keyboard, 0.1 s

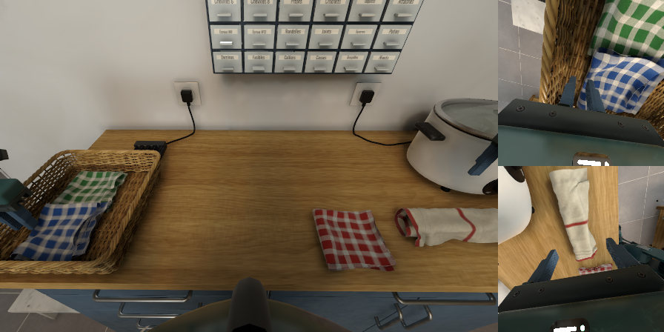R 479 303 273, 0 100 0, -1 0 -100, 90. L -504 411 264, 0 100 1, 100 0 5, 20. Base. Head 0 42. Camera 1358, 0 67 74, 100 0 0

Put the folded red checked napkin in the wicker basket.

L> r6
